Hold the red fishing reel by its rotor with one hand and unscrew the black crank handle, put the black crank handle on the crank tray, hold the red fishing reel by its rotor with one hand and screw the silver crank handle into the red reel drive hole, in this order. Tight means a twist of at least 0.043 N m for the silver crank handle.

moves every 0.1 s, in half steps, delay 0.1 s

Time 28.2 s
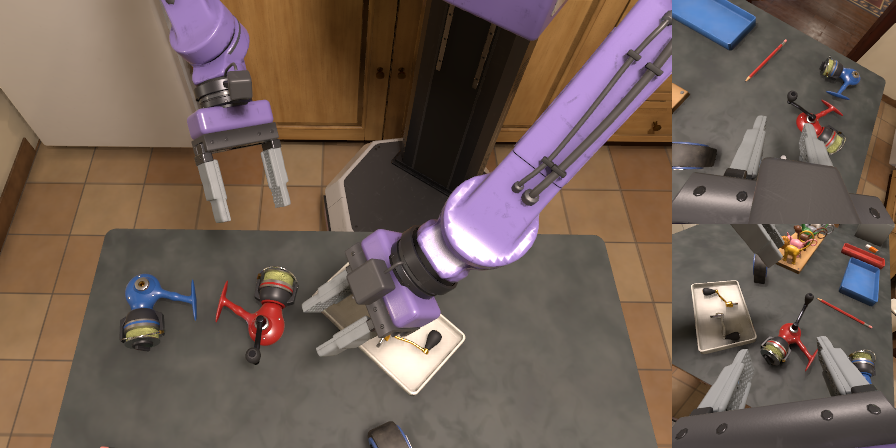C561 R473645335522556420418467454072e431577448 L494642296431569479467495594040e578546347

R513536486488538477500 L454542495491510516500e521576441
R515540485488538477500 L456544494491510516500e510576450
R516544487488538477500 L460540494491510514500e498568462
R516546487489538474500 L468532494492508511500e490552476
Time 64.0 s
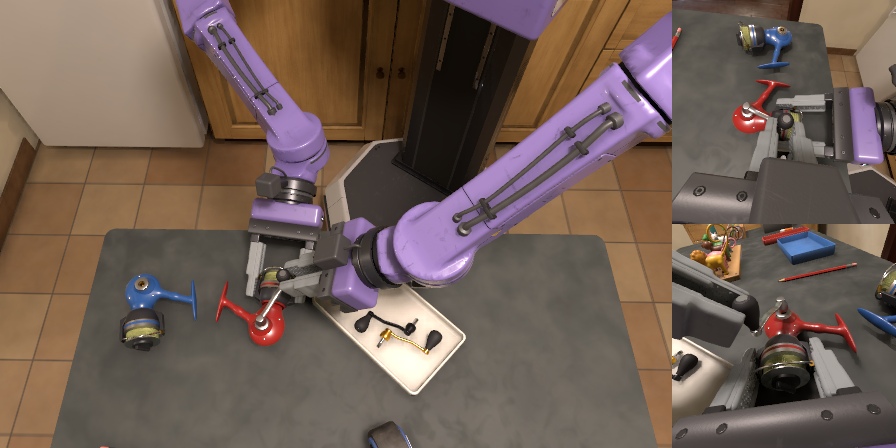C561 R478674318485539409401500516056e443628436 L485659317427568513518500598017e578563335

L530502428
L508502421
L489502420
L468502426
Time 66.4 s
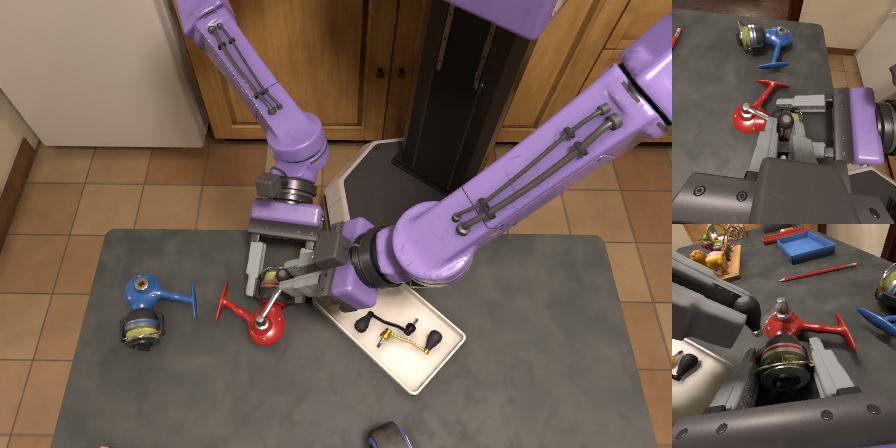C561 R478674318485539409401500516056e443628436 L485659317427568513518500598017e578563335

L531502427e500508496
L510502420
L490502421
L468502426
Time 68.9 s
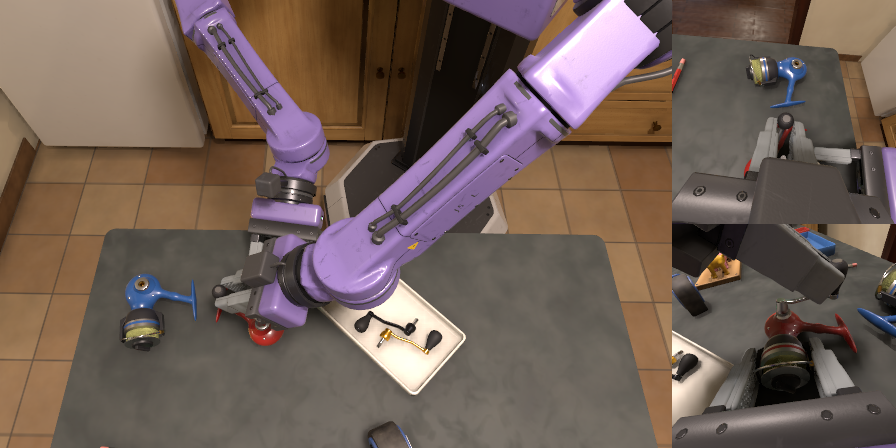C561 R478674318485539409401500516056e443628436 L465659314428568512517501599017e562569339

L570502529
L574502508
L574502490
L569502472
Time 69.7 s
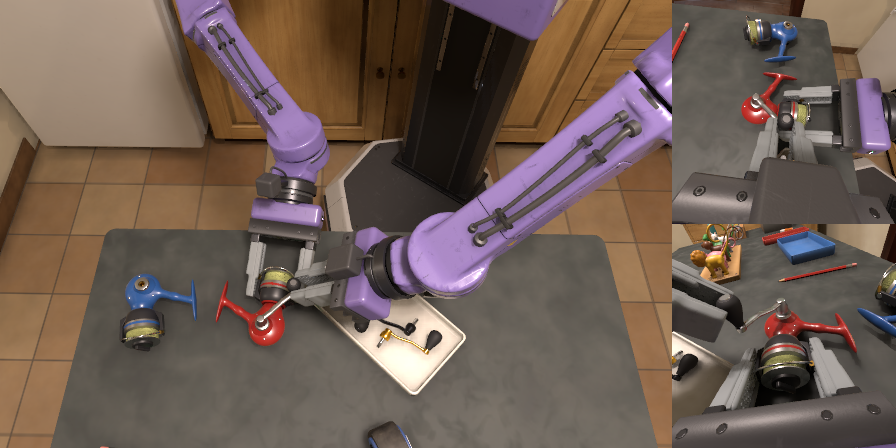C561 R478674318485539409401500516056e443628436 L488659314428568513518500598017e581563334

L495502421
L475502427
L457502437
L443502451
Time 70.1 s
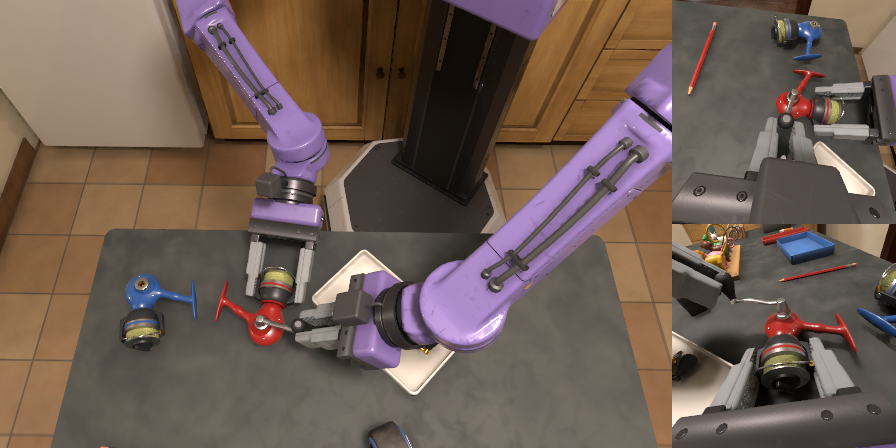C561 R478674318485539409401500516056e443628436 L489659300428568513518500598017e577567333

L432502466
L426502485
L422502503
L426502523
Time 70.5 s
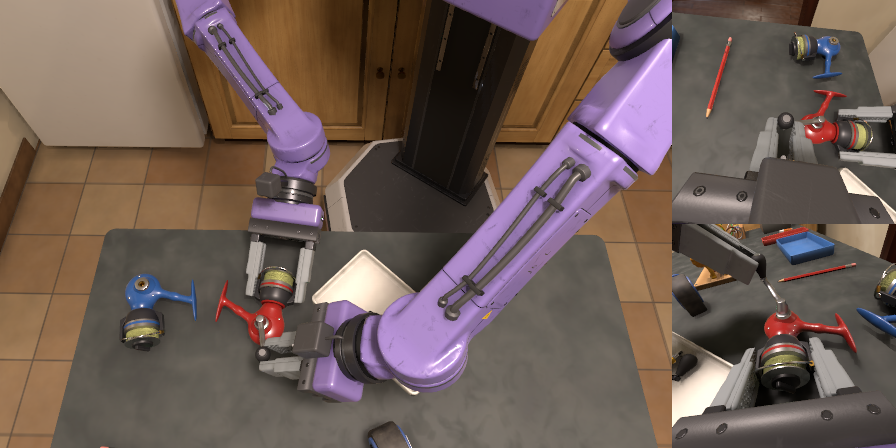C561 R478674318485539409401500516056e443628436 L479659293428568513518500598017e567575334

L433502540
L446502556e466490520
L460502566e476478519
L480502574e494466514
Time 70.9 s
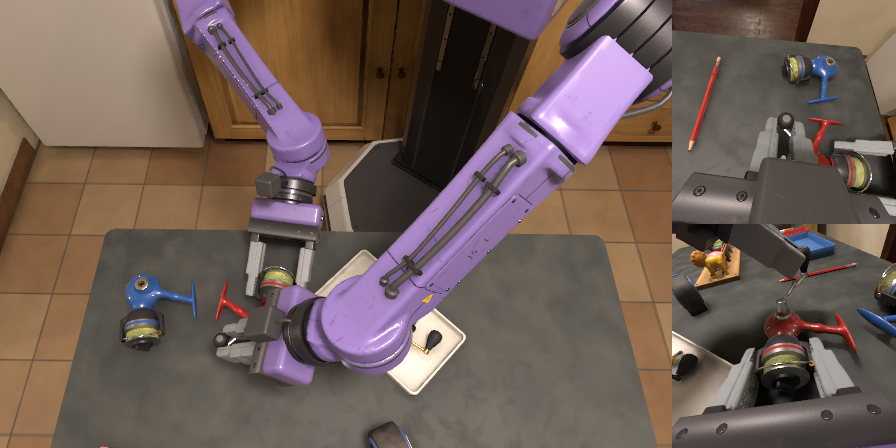C561 R478674318485539409401500516056e443628436 L465659299428568513517500598017e559577337

L499502575e509462509
L519502574
L536500567
L552500556
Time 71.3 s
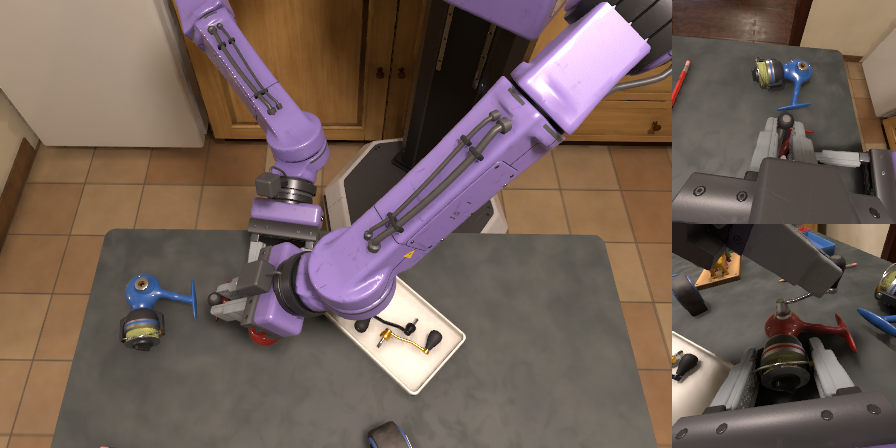C561 R478674318485539409401500516056e443628436 L463660311427568512517501598017e560570339

L564502541
L573502522
L575502505
L574502486
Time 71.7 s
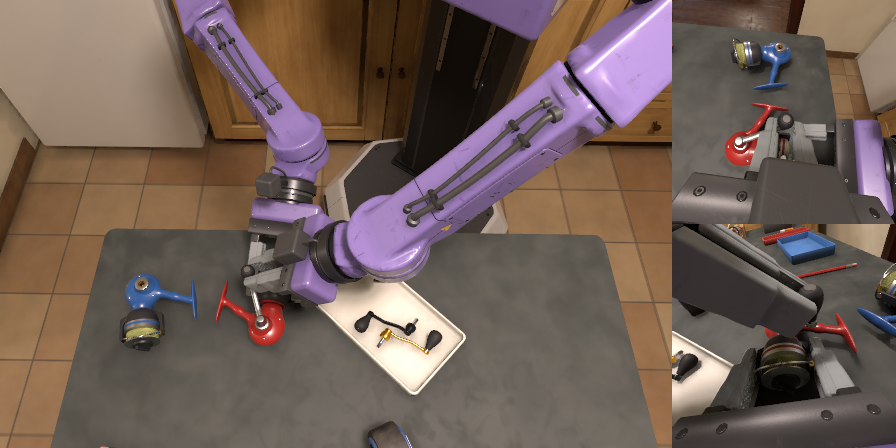C561 R478674318485539409401500516056e443628436 L473660320427568512517501598017e571565336

L569502468
L558502451e529494496
L546502437e514500497
L528502429e496508497
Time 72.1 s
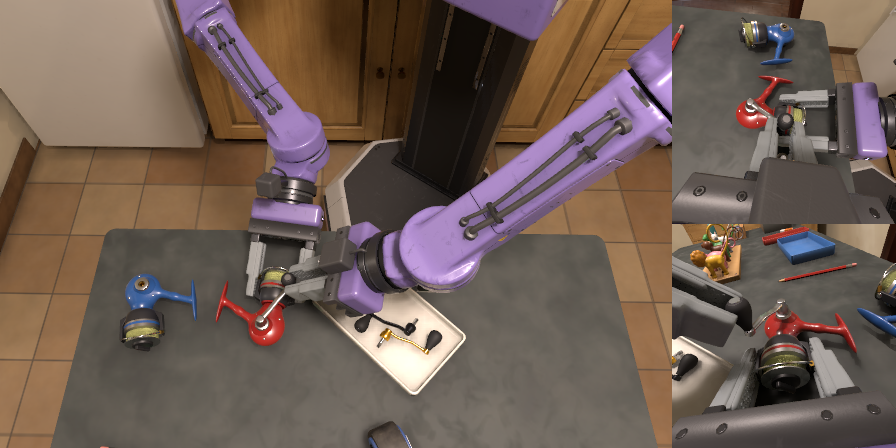C561 R478674318485539409401500516056e443628436 L487660316428568513518500598017e581564334

L511502422e484518495
L489502424e468528494
L471502427e456536494
L454502438e445538499
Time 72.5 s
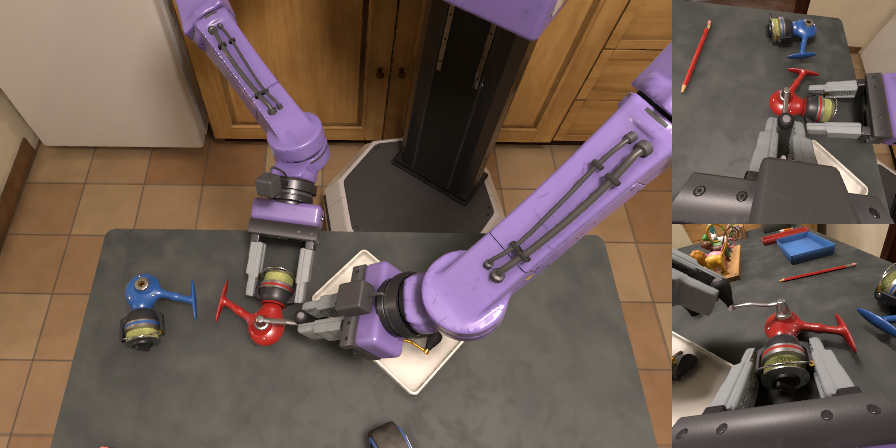C561 R478674318485539409401500516056e443628436 L490660303428568513518500598017e579566333

L441502452
L430502469
L424502488
L423502509
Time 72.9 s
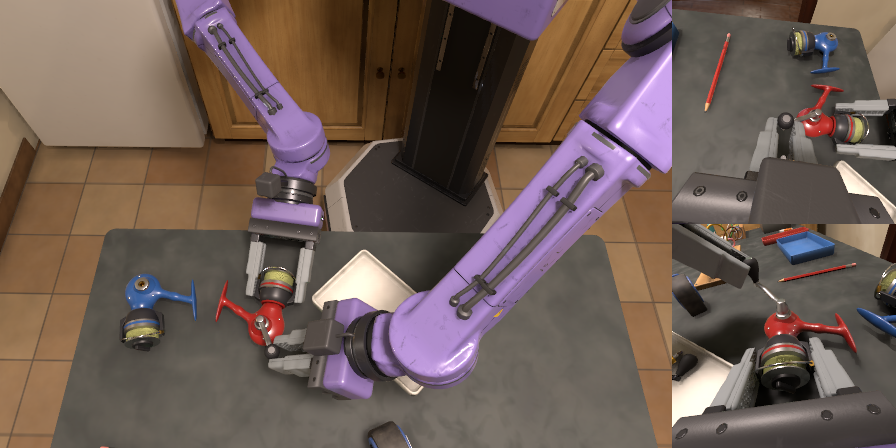C561 R478674318485539409401500516056e443628436 L480660293428568513518500598017e569573334

L427502525
L438502544
L449502557
L466502568
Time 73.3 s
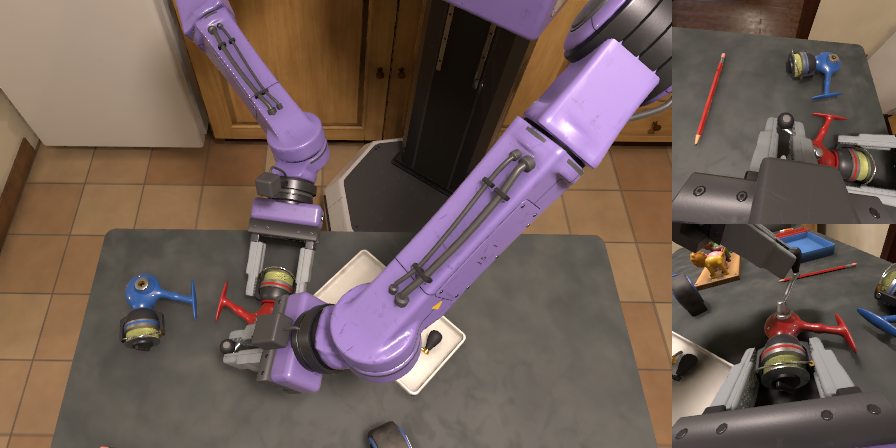C561 R478674318485539409401500516056e443628436 L467660297428568513517500598017e560577337

L483502575
L504502577
L522502572
L541500564e539458497
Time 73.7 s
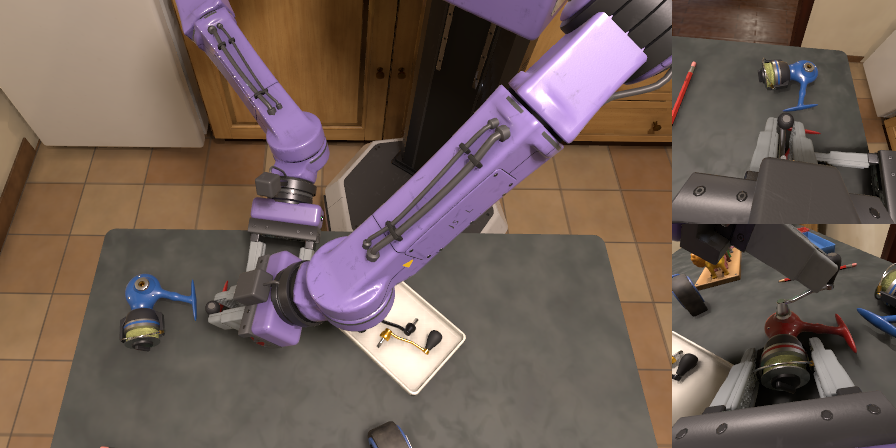C561 R478674318485539409401500516056e443628436 L463660310427568512517501598017e560572339

L555500552
L567502537
L574502520
L577502500
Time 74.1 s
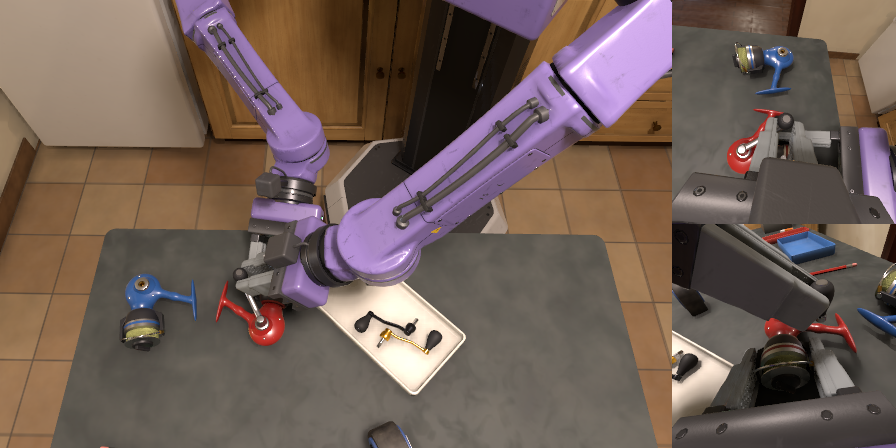C561 R478674318485539409401500516056e443628436 L472660320428568512517501598017e569566337

L572502482
L563502469
L549502460
L534502462
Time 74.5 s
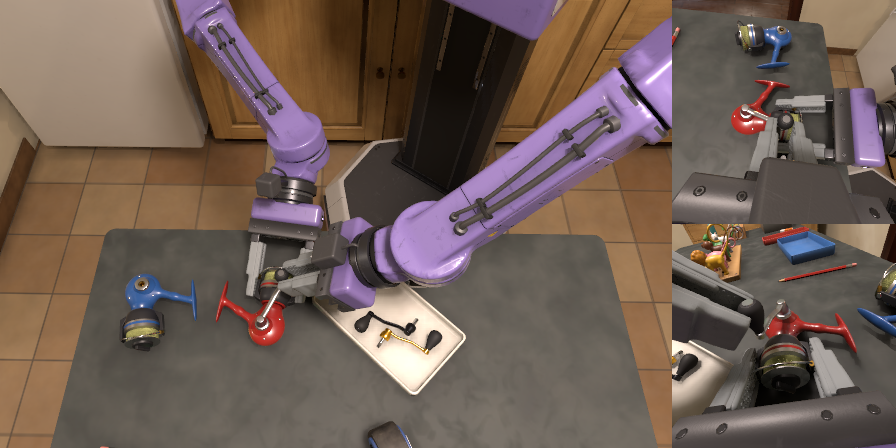C561 R478674318485539409401500516056e443628436 L485660318428568513518501598017e580564334

L522502464
L512502471
L508500477
L503502485
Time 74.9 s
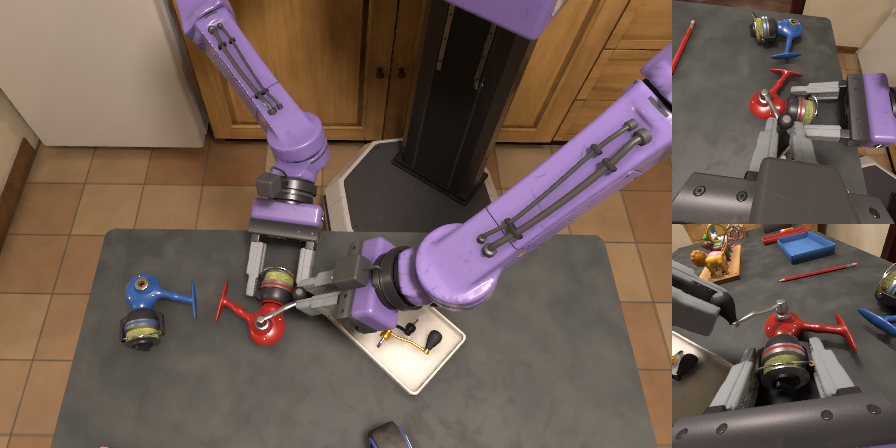C561 R478674318485539409401500516056e443628436 L489660312428568513518500598017e582564333

L503502489
L501502493
hold
hold
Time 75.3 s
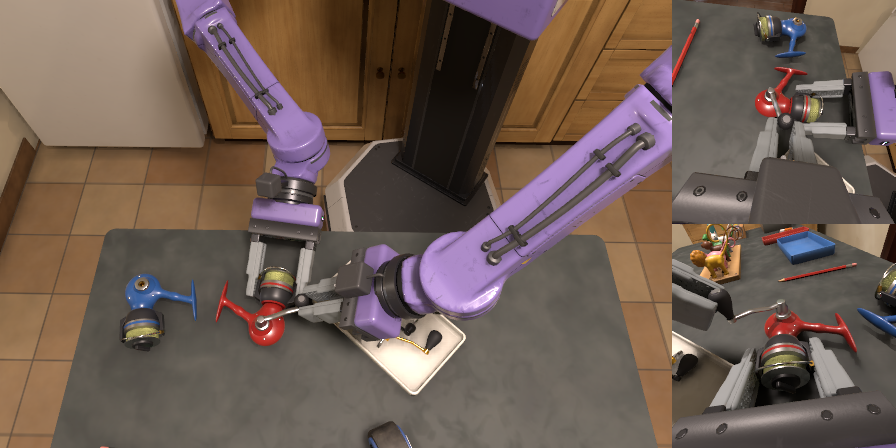C561 R478674318485539409401500516056e444628436 L490660310428568513518500598017e582565333

hold
L501500497500498500528
hold
L499500498
hold
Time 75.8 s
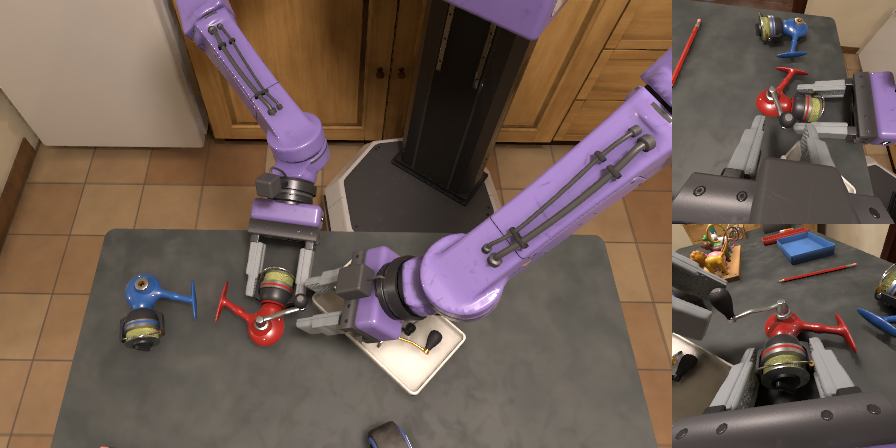C561 R478674317485539409401500516056e443628436 L490660309427568513518500598045e582565333

R501500502500500500516
hold
hold
hold
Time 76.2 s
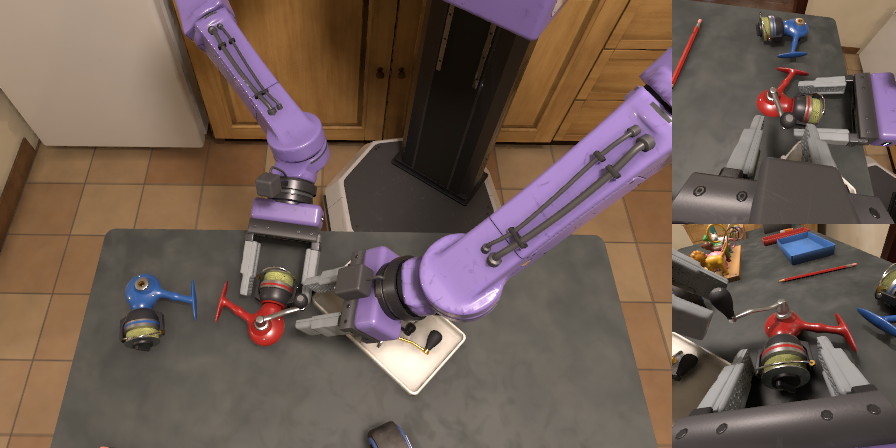C561 R478674318485539409401500516072e443628436 L490660309427568513517500598045e582565333

R500496504 L503496501e494492506
R502490512 L504486500e498484508
R504482525 L509472500
R504472537 L515454499
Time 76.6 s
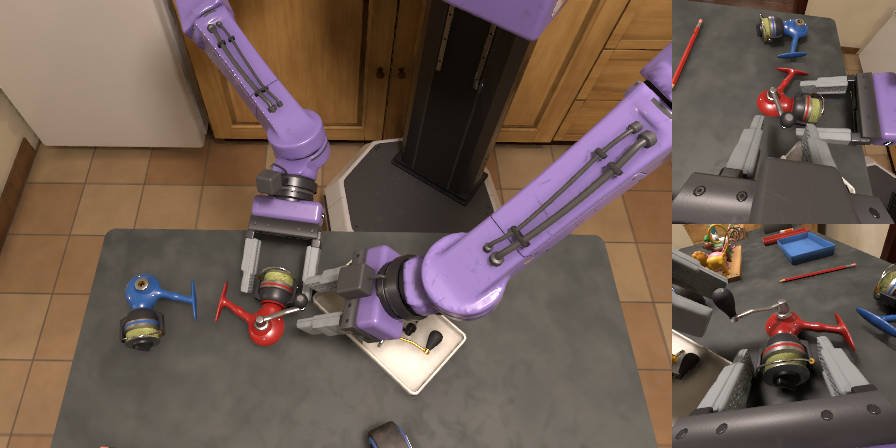C561 R478673319485539409401500516072e443628437 L490659309427568513517500598045e582564334

R506462545 L521440498
R507454548 L523430497
R508446550 L525422496
R507436548 L525414496
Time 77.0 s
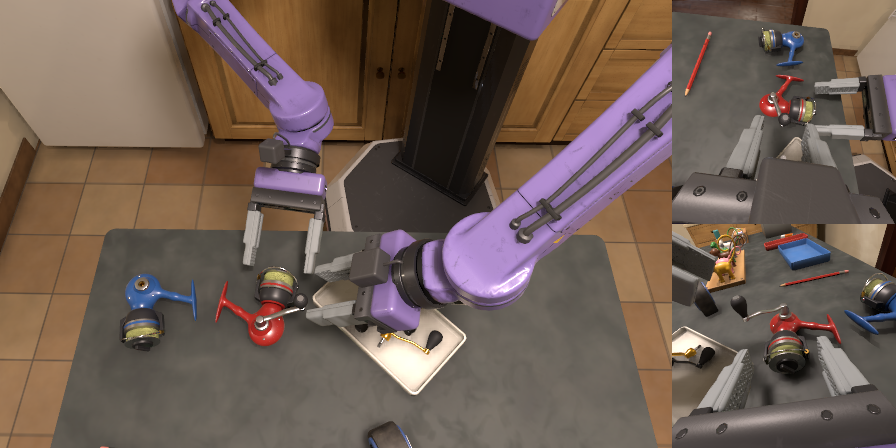C561 R479666327485539409401500516072e438625441 L494648309427568513517500599045e585557337

R506436545 L525416496
R504442538 L521426498
R503458528 L515448499
L508474498
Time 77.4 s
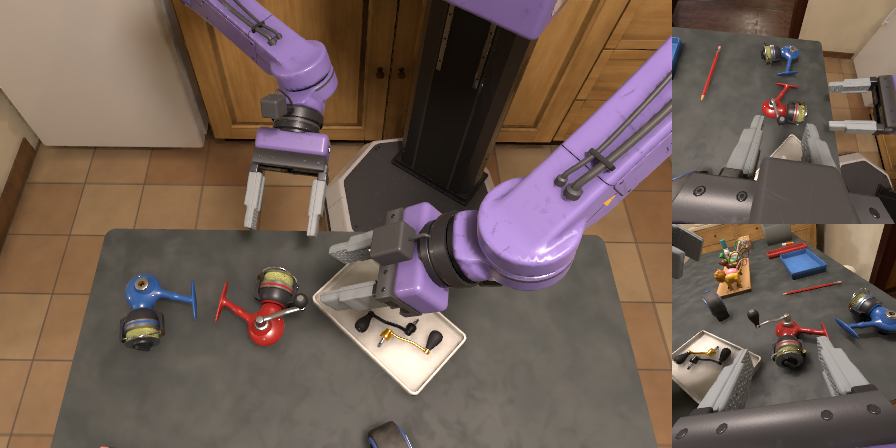C561 R480655335485539409401500516072e434619446 L498633308427568512517500599045e590547343

hold
hold
hold
hold
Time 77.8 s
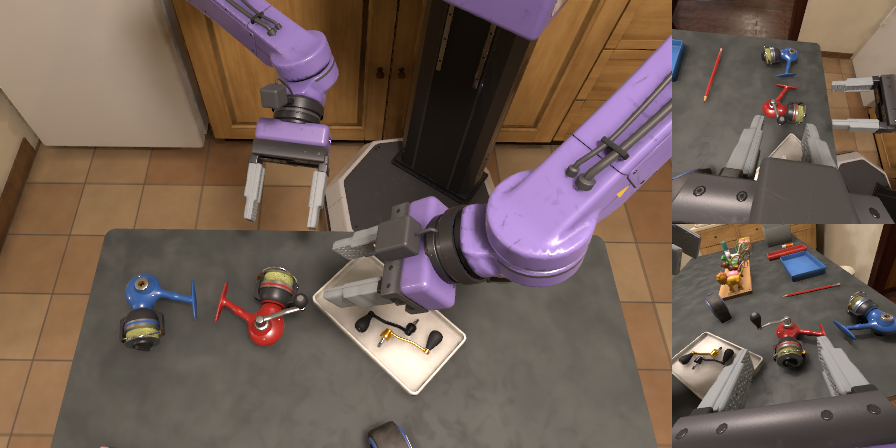C561 R480654336485539409401500516072e433618447 L499632308427568513517500598045e591546345

hold
hold
hold
hold
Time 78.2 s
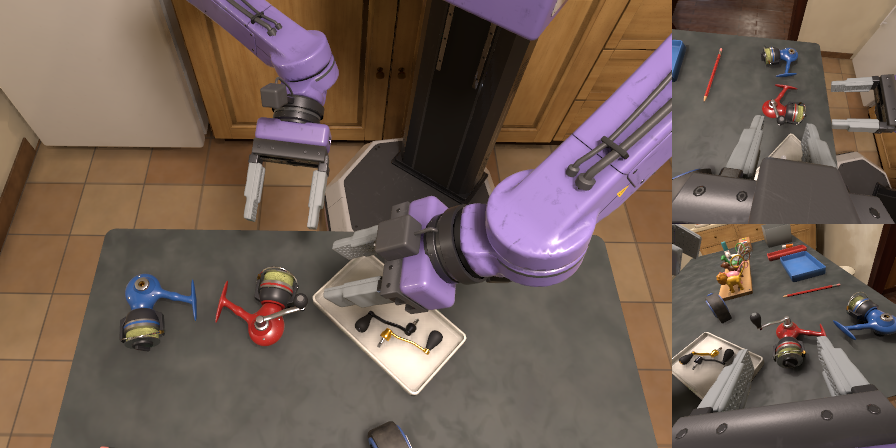C561 R481654336485539409401500516072e433618447 L499632308427568513517500598045e591546345

hold
hold
hold
hold
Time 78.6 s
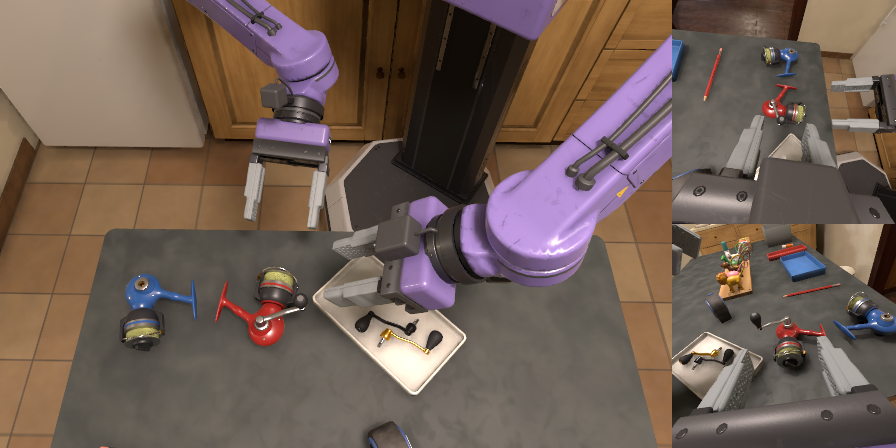C561 R481654336485539409401500516072e433618447 L499632308427568513517500598045e591546345

done
